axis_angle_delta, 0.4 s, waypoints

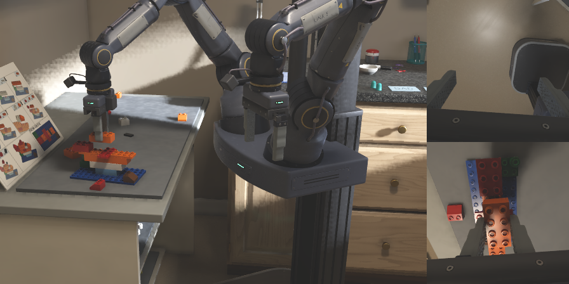R 528 -112 133, -1 -1 -100, -59 -81 1, 30. L 301 391 241, 0 0 -100, 0 -100 0, 110. Base. Camera 833 1308 632, -39 -85 -34, -91 41 1

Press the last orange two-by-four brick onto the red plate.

right position: 0.4 0.7 -1.9; rotation: 0.24 -0.17 -0.96 1.1; gripper: 0.0
left position: 0.0 0.0 0.0
